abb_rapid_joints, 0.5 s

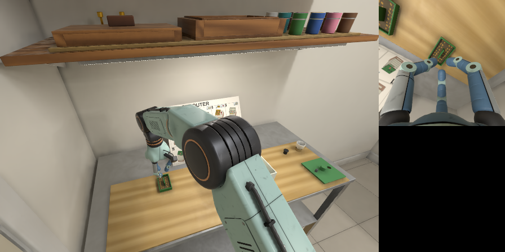R joints -17 38 68 -7 67 -76, 567 161 104, -2 -6 -100, -10 99 -6, 22, tips 0 -19 147, 17 9 146, -16 9 147. Torso joints 235. Base. Head -16 34. Camera 60 186 662, 80 -23 -56, -28 -96 0
MoveAbsJ [-17.1,38.1,67.5,-6.5,67.4,-75.9], vmax, fine, tool0;
g_MoveTo 21.7;
Set_thumb [0.0,-19.0,146.7];
Set_index [16.5,9.3,146.5];
Set_middle [-16.3,9.0,146.7];
Set_torso [235.3];
Set_base [0.0,0.0,0.0];
Set_head [-16.0,34.1];

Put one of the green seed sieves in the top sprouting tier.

MoveAbsJ [-17.2,38.5,67.8,-7.4,65.7,-70.8], vmax, fine, tool0;
g_MoveTo 21.5;
Set_thumb [0.0,-18.4,146.7];
Set_index [16.1,9.4,146.9];
Set_middle [-15.8,8.9,146.7];
Set_base [0.0,-0.2,0.0];
